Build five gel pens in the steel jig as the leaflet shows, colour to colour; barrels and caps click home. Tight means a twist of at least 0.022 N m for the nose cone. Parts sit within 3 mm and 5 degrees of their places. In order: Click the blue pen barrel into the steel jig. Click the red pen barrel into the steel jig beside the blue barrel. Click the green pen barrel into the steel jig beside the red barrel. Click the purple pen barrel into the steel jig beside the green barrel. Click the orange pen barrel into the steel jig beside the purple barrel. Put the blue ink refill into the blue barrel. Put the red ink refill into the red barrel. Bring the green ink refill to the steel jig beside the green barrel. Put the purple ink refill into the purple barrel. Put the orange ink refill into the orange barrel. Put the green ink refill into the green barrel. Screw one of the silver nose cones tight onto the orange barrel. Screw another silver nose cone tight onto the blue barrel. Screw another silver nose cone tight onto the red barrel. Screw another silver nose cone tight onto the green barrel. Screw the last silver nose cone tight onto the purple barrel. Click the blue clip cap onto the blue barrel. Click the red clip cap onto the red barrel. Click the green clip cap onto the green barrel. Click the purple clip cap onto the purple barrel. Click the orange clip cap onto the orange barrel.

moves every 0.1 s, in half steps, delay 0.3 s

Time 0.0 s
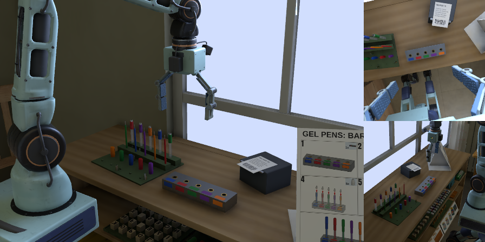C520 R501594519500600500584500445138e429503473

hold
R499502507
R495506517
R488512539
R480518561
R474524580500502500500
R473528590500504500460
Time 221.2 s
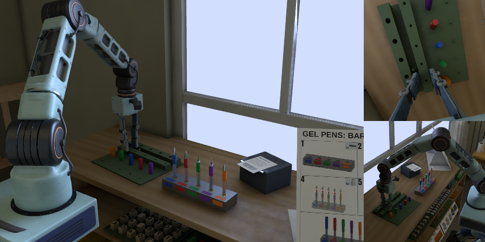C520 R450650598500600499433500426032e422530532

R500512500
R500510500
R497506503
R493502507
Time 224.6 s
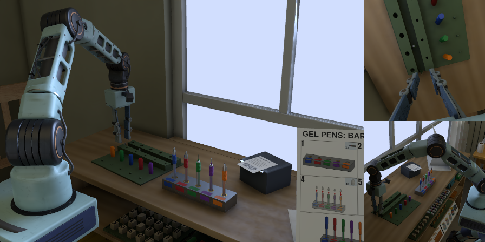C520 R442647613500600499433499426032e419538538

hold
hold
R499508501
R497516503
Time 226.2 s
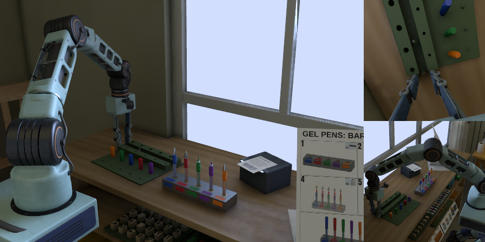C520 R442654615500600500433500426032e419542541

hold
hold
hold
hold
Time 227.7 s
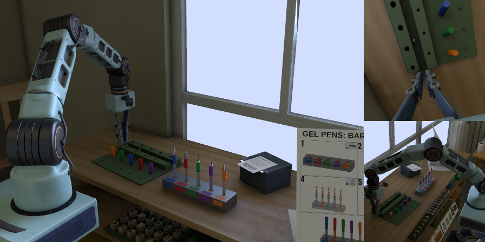C520 R441651615500600500433500426009e419541541

R562458423499438501500
R563462419497410500500
R560468425497396500500
R556470429499390499500
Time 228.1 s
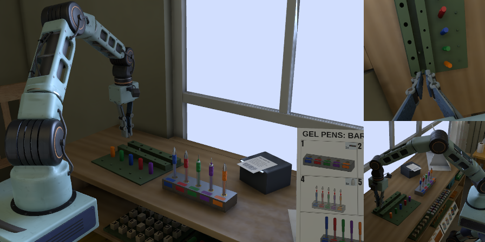C520 R448640607500600501443501418009e422531532

R552472434499388499500
R551472435497388500500
R548474441497388500500
R547476445497390500500
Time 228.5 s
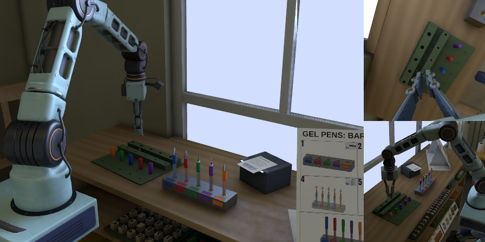C520 R461633591500600501513501401009e431520519

R545476444499388499500
R545476444499388499500
R544478445497388500500
R544478445497388500500
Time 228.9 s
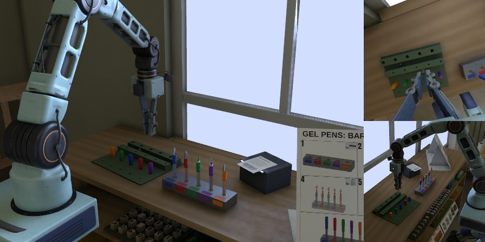C520 R472627577500600500582500443009e438514508

R545476444499388501500
R545474444500388500500
R547478442499386499500
R548480438499388499500
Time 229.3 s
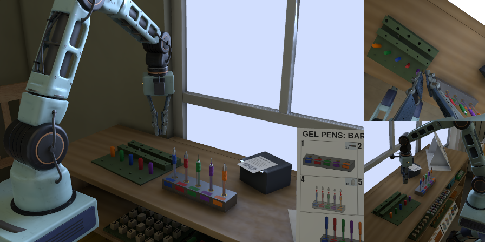C520 R481622565500600500597500523009e442511498

R552484434499388499500
R555488431499390499500
R560494425497388500500
R560498425497396500500
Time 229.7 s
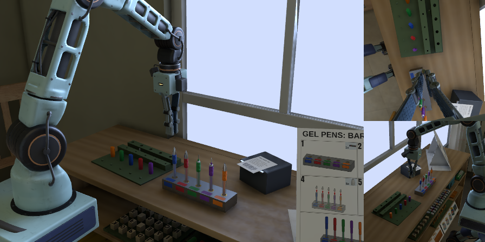C520 R492617552500600500548499588009e444509488

R547502442500428500500
R529504464500460500500
R519506477499474499500
R518506478499478499500
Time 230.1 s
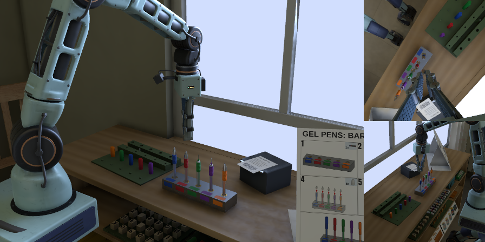C520 R504615537500600500470500595009e447508481

R518506475500480500500e523506475
R516510480500484500500e532508464
R514518485500492500500e526508478
R506518494e514506494
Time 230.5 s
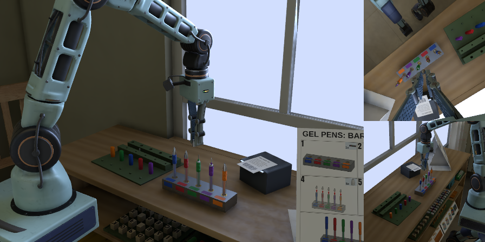C520 R510616530500600500448500585009e449508479

R501510499
hold
hold
R500508500
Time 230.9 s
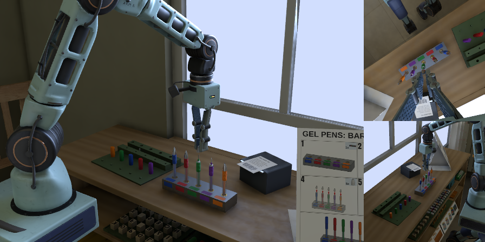C520 R512620527500600500441500581009e454510474

R499516499
R499524499
R499528499
R500526500
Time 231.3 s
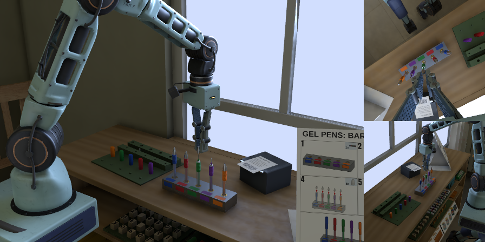C520 R512620527500600500441500581009e454510474

R500520500
R500510500
hold
hold
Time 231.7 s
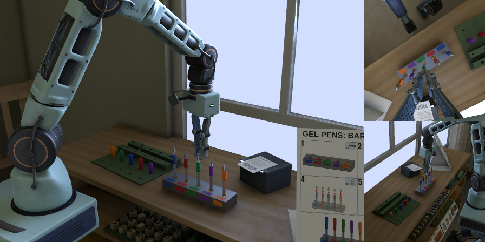C520 R512626526500600500441500581009e457511474

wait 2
R497508500
hold
R499508499
hold
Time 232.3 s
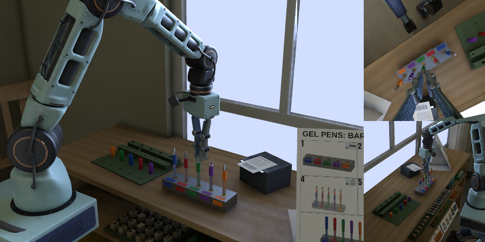C520 R512626526500600500441500581009e457511474

hold
R501508499
hold
R499508499
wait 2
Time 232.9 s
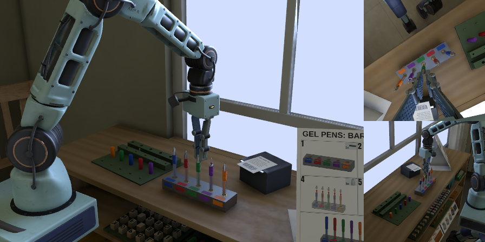C520 R512626526500600500441500581009e457511474

hold
R500506497500524500500
R501506496500552500500
R503506494500582500500
R501506493500604500500
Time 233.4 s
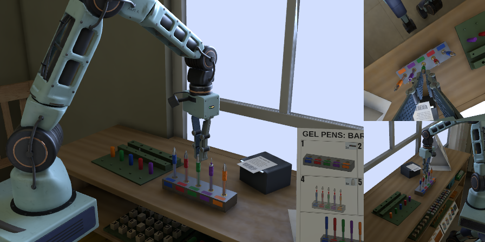C520 R512626526500600500441500581009e457511474

R500506492500614500500
R497506492500620500500
R497506492500620500500
R496506493500618500500
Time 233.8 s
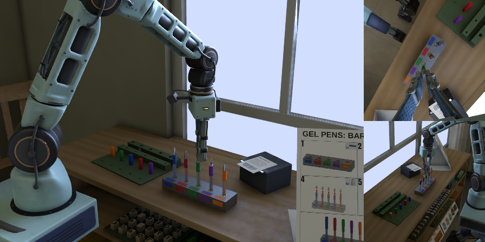C520 R512626525500600500493500600009e455511477

R494506494500618500500
R493506496500618500500
R493504499501618501500
R492504500501618501500
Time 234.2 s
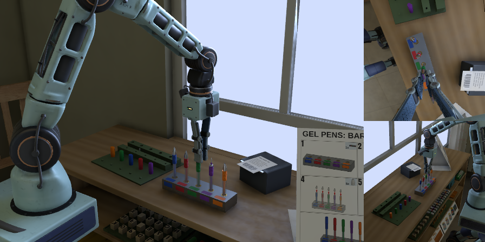C520 R512626524500600501572499569009e452509479

R493504502500618500500
R493504504500618500500
R494504506501618501500
R494504506501614501500
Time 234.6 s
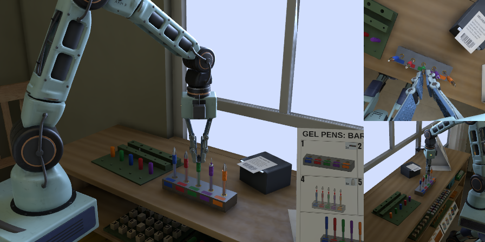C520 R510627523500600501599500489009e449509482

R497504506500586500500
R499504504500556500500
R500504503500542500500
R500504503500540500500
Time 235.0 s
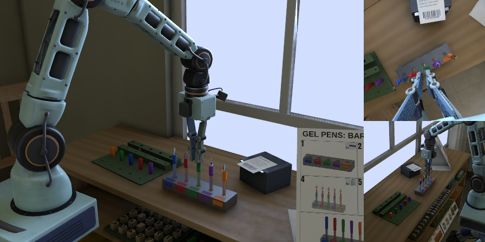C520 R509627524500600500556500417009e446508485

R500504503500540500500
R500504503501546499500
R500502506501572499500
R502502507500600500500
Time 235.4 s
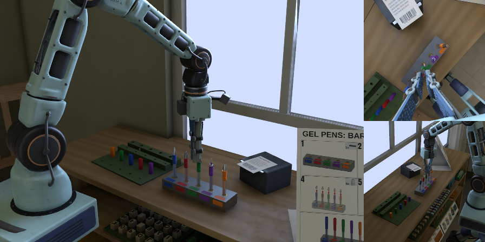C520 R508627524500600500523500403009e446509486

R503502508501614501500
R504502507503616500500
R506502506501618499500
R507502507500618500500
